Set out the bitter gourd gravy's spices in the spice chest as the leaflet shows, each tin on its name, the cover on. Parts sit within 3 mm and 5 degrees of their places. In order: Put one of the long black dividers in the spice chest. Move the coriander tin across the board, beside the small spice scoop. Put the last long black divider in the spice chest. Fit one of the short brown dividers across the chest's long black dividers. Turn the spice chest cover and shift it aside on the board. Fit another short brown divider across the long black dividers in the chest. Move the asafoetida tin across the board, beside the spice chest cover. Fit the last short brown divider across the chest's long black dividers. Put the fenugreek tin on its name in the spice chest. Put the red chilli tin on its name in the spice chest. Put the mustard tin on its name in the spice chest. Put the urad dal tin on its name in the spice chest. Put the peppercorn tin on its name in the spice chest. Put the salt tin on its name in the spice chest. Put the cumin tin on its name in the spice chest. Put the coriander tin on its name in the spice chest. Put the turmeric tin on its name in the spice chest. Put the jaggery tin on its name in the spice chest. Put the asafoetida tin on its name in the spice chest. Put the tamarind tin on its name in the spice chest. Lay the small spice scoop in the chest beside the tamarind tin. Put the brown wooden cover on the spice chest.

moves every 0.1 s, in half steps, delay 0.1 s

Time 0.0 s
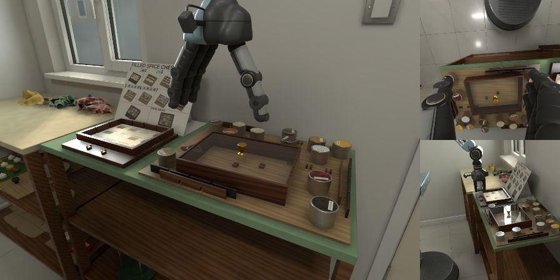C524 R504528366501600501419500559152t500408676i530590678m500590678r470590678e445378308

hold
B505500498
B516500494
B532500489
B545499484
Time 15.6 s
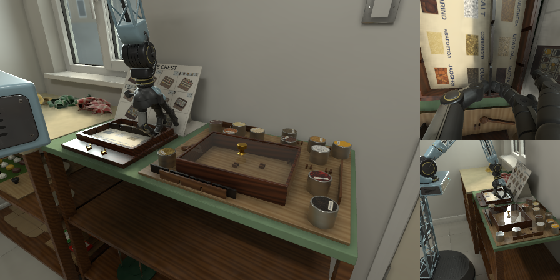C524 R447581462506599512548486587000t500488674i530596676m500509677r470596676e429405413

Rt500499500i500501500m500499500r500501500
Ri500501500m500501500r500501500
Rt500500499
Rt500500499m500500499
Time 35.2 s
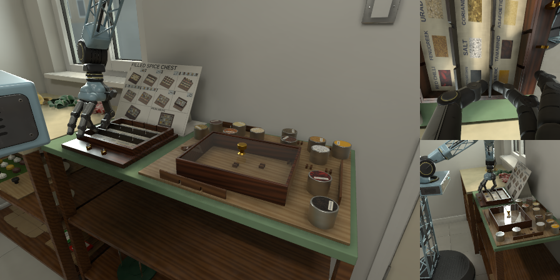C524 R390581474496599489452488413010t500483675i530604672m500516677r470603672e451431423

R531428487500520500500i500513490r500511491
R564432474500542500500i500510492r500508493
R595448461500562500500i500506495
R612470453500574500500
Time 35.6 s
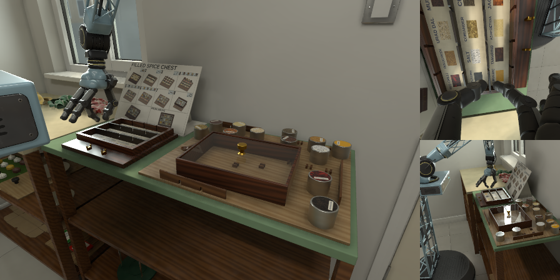C524 R399567470494599491433489426011t500482675i530622659m500517678r470622659e458416410

R615486453499576502500
R616494451499576502500i500501499r500501499
R616494451500576500500
R616492451500578500500
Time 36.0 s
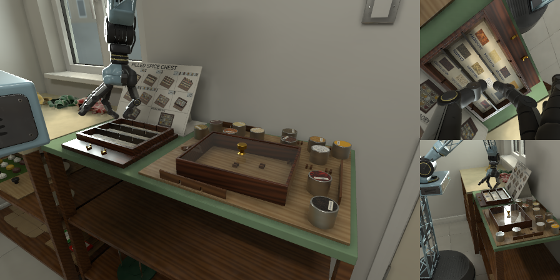C524 R424564460489599496404489474012t500482675i530624657m500517678r470624657e465405395

R615494453498578499500
R616494451497576501500
R614494450500576500500
R614492450500576500500
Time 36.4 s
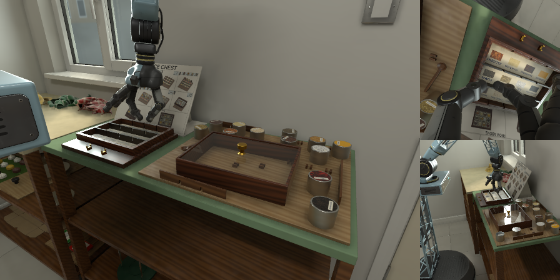C524 R448562450488599502405488530012t500482675i530624657m500517678r470625657e470398383

R613494452500576500500
R615494453498576499500
R615494453499576497500
R612492453499576497500
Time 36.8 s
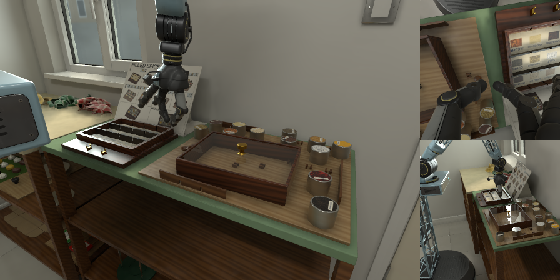C524 R473561440491599508437488577012t500482675i530624657m500517678r470625657e473393373

R613494452498576499500
R615494453498576499500
R615494453499578497500
R611494452499578497500
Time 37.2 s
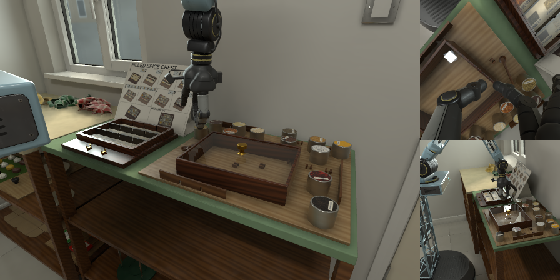C524 R495560431496599511482488598012t500482675i530624657m500517678r470625657e475392368

R612494453499576497500
R614494455499576497500
R614496455499576497500
R612494453499576497500
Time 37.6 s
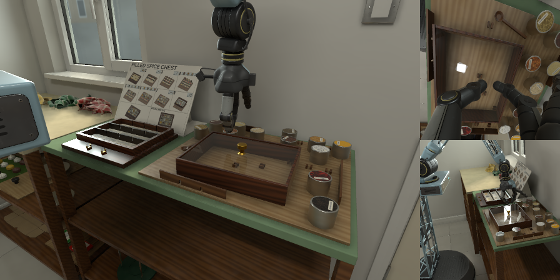C524 R522558420505599511544488589012t500482675i530624657m500517678r470625657e477392367

R614494454498576499500
R614494455498576499500
R613496456499576497500
R613494456498576496500
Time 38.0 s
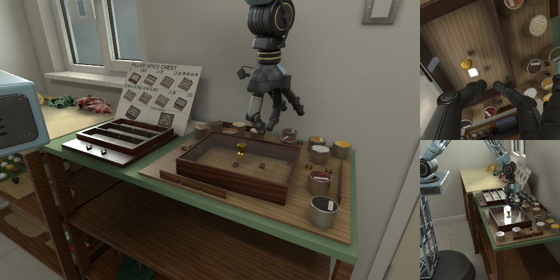C524 R546557410509599507585488551012t500482675i530624657m500517678r470625657e481397370

R614494455497576498500
R615494456497576498500
R615498456498576496500
R612514458499574497500
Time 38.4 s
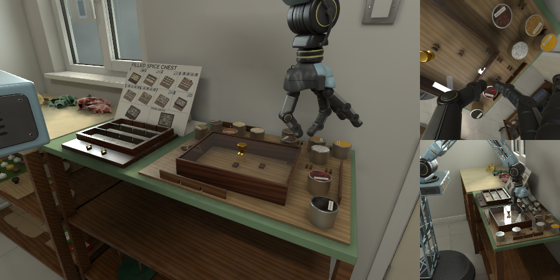C524 R571555400512599500599488496012t500482675i530624657m500517678r470625657e486406377

R602536461498570499500
R574562471498548499500
R540574484499526497500
R512560494
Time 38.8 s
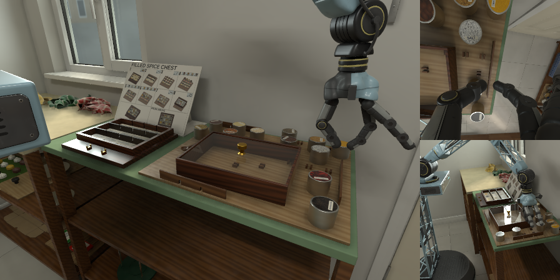C524 R589564393510599494589489455012t500482675i530625657m500517678r470625657e496423382

R501536498499502497500
R497516501
R499508502
hold
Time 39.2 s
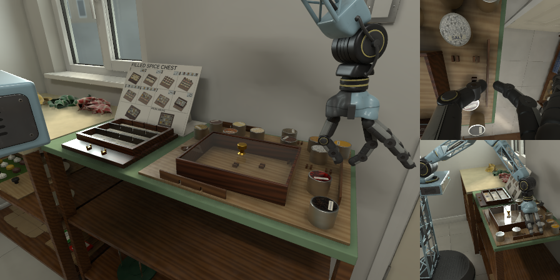C524 R590571392511599494587488452012t500482675i530625657m500517678r470625657e498426383

R500502500
hold
hold
R500506500
R500514500500498500500
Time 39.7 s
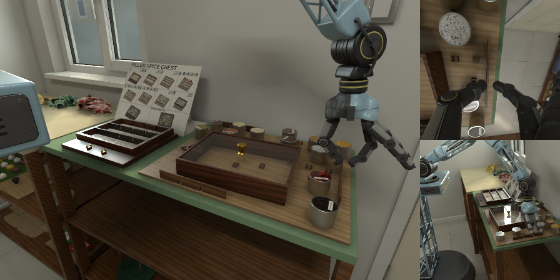C524 R590572392511599494587487453012t500482675i530625657m500517678r470625657e498427383

R502526501
R502536501
R500540500
R500538500
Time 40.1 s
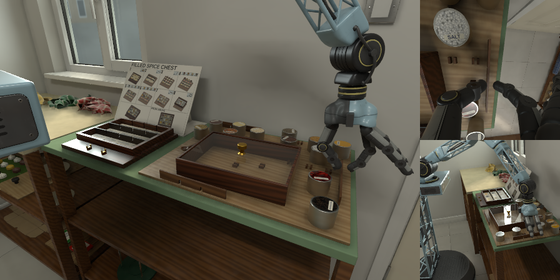C524 R591577392511599494588487453012t500482675i530625657m500517678r470625657e500430383

R500528500
R500518500t500500501m500499500
R500506500t500504500m500496500
R498502499t500504500
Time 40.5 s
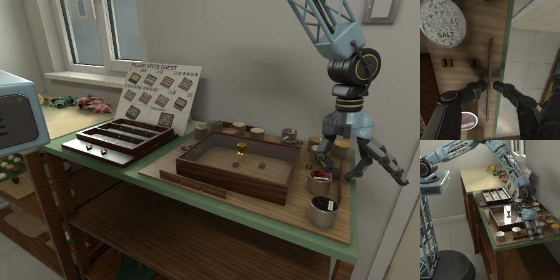C524 R591583392511599494588487453011t500481676i530625657m500516678r470625657e502434384

Rt500505500m500496500
Rt500504500m500496500
R500500500t500504500m500496500
Rt500504498i500499501m500493497r500499501
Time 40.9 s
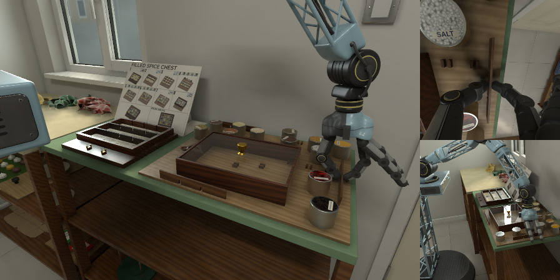C524 R591583392511599494588487453003t500486676i530625657m500512678r470625657e502434384

R500498500t500515492i500495504m500476487r500495504
R500488500t500526486i500493506m500462476r500493506
R500472500t500529483i500492506m500458472r500492506
R500444500t500528484i500492506r500492506
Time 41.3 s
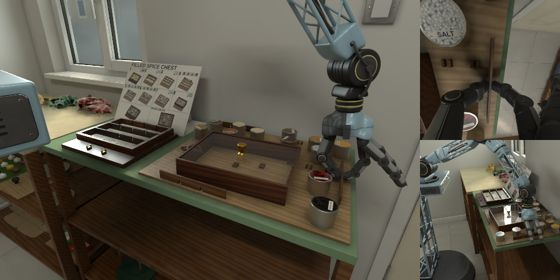C524 R591583392511599494588487453000t500488675i530621660m500510677r470621660e501434384

R497420501i500492506r500492506
R485398507i500492505r500492505
R467388513i500492505r500492505
R437400525i500492505r500492505
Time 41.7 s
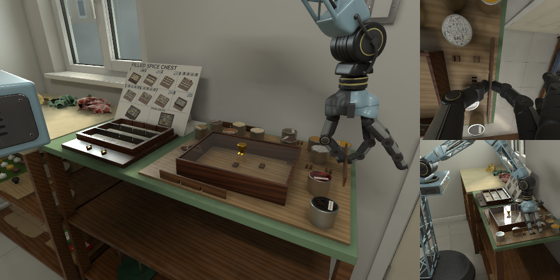C524 R589564393512599495588487453000t500489674i530609668m500510677r470610668e492418382

R410424533i500492505r500492505
R388460542i500492505r500492504
R381486547500500500500i500491504r500492504
R378502547r500493503
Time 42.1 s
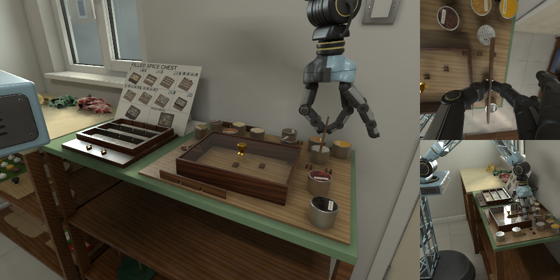C524 R569551400512599495587487453000t500489674i530600674m500510677r470600673e476404385

R379506545
R378510547
R380510551
R380510551
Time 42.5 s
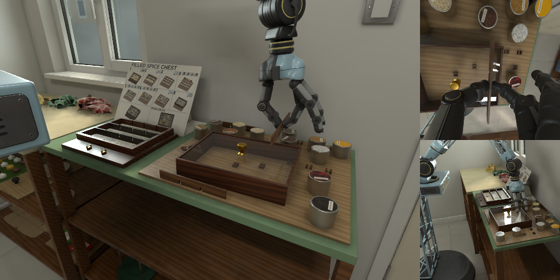C524 R547552409513599495587487453000t500489674i530595676m500510677r470595676e464398389

R382508552500500500500
R382510552
R383510553
R383510553502500501500
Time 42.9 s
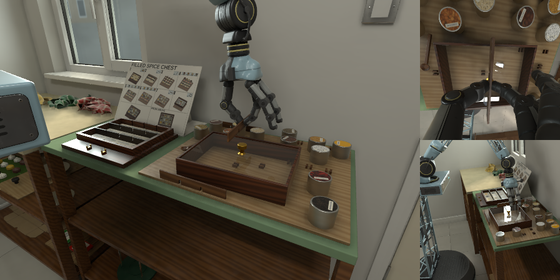C524 R518554422513599495587486453000t500489674i530595676m500510677r470595676e444394396

R383510553
R383508553
R384508556500500500500
R382510555
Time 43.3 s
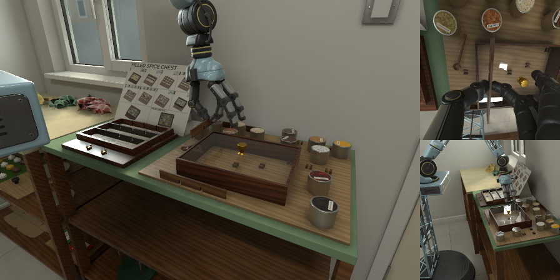C524 R493556433513599496587487453000t500489674i530595676m500510677r470595676e427393401

R382510555
R385510554502500501500
R385510554
R385510554
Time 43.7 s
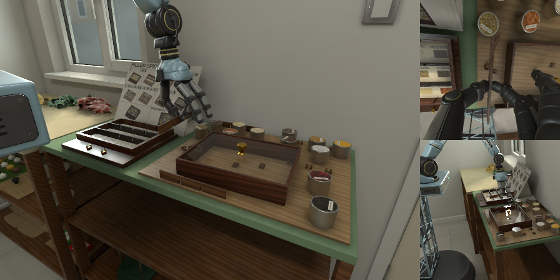C524 R471558443513599497587487453000t500489674i530595676m500510677r470595676e414394404

R384510556501500498500
R385512554
R390518551
R416540537
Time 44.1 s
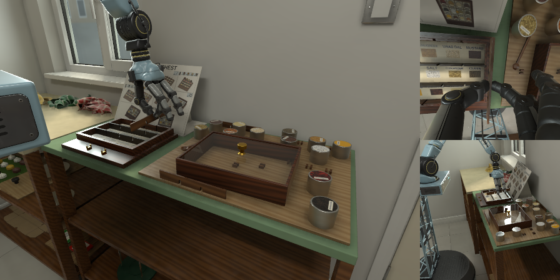C524 R446560455514599497587487452000t500489674i530595676m500510677r470595676e396397407

R447558524502500501500
R476554510
R495534504
R500516500
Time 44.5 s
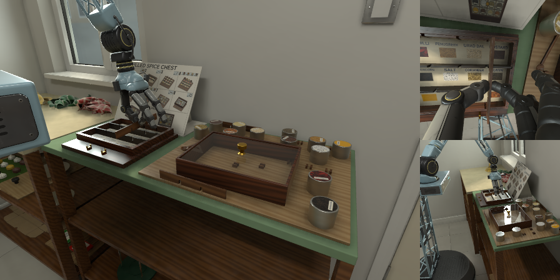C524 R433570461514599497587487452000t500489674i530595676m500510677r470595676e388405413

hold
hold
hold
hold
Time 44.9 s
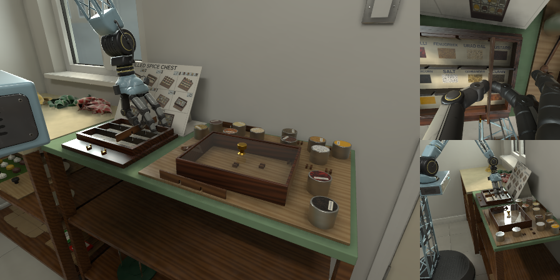C524 R433572461513599498587487452000t500489674i530595676m500510677r470595676e389406414

hold
hold
R503500499
hold
hold
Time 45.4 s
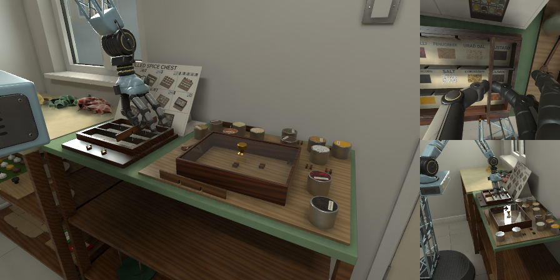C524 R434573461513599498587487452000t500489674i530595676m500510677r470595676e389406414

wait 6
R499500502
R498502503
R498502503503500499500
R499502502
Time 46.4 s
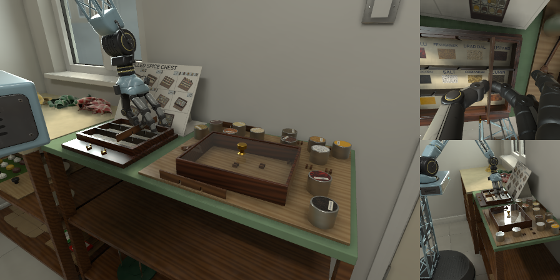C524 R433573462513599498587487452000t500489674i530595676m500510677r470595676e389406414

R500504500
R500508500
R500508500
R500504500
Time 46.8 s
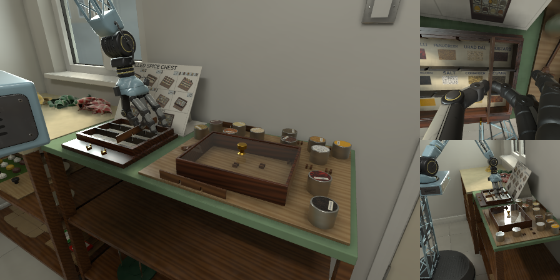C524 R433574462513599499587488452000t500489674i530595676m500510677r470595676e389407415

R500504500
hold
R500502500
R499502497500498500500
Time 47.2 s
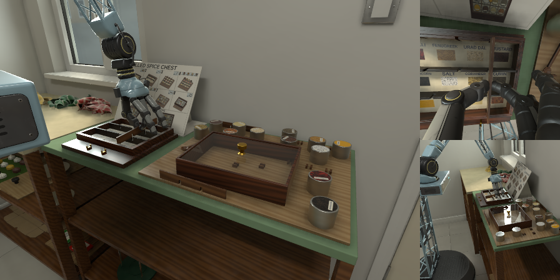C524 R433575462513599499587488452000t500489674i530595676m500510677r470595676e389407415

R499504497
R498504496500500500500
R498504499499502502500
R500504500
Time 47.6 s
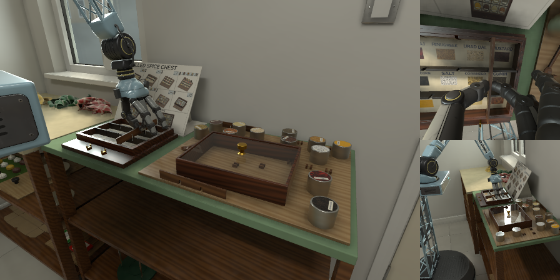C524 R433576462513599499587488452000t500489674i530595676m500510677r470595676e390408415

R501506498497500501500
R500506500496500502500
R501510503
R502514501
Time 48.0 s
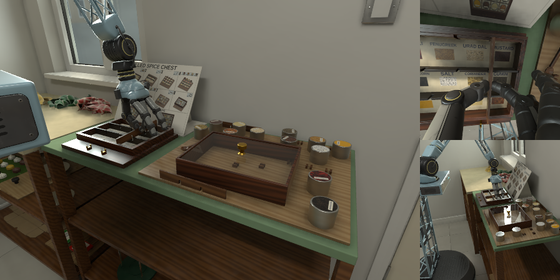C524 R433577462512599497587488452000t500489674i530595676m500510677r470595676e390410417

R502514501499500502500
R502512501
R502512501
R500508500
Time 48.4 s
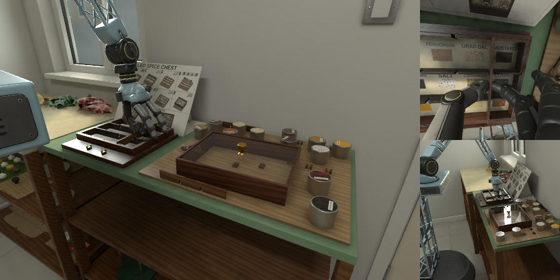C524 R433580462511599496587488452000t500489674i530595676m500510677r470595676e391411418

hold
hold
R500502500
R500506500t500521489m500467481
Rt500507497m500488495
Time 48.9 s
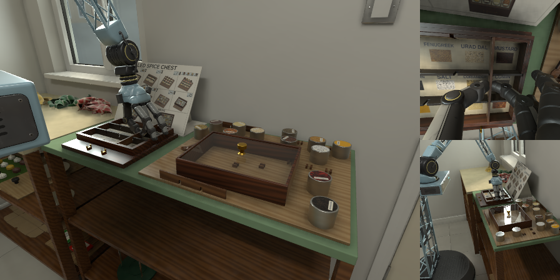C524 R433581462511599496587488452000t500489674i530595676m500510677r470595676e392412419

R500502500t500499500m500499500
Rm500501500
hold
Rt500500499m500500499
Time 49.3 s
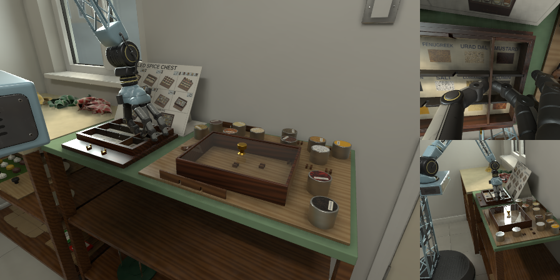C524 R433582462511599496587488452002t500487675i530595676m500512678r470595676e392413420

R499500497t500497499i500502499m500502499r500502499
hold
R500500500t500497500m500502500
Ri500510495r500510495
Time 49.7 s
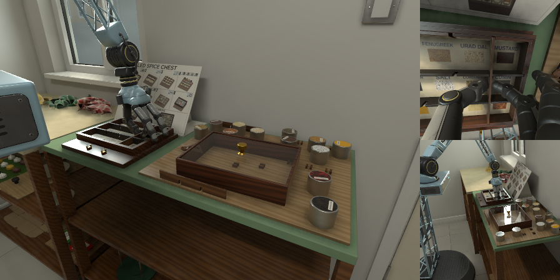C524 R433582462511599496587488452006t500484674i530596675m500514677r470596675e392413420

R500498500t500498501i500515492m500502501r500515492
R501486498t500498501i500521488m500502501r500521488
R504470498t500498501i500517488m500502501r500517489
R513448492500502500500i500512491r500512491
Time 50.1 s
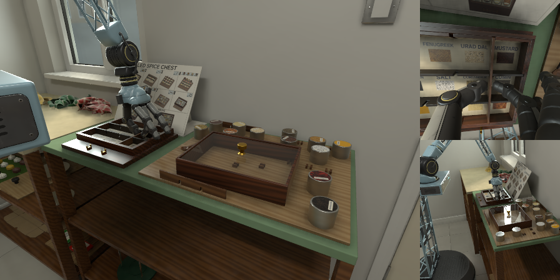C524 R433580462511599496587488452010t500482675i530615665m500516678r470615665e391410418

R529432483499506502500t500496501i500505495m500503501r500506495
R558430469499514502500t500493500i500503497m500507500r500505496
R586442452501520503500t500490500i500505496m500510500r500504496
R603464442501524503500t500489500i500506495m500511500
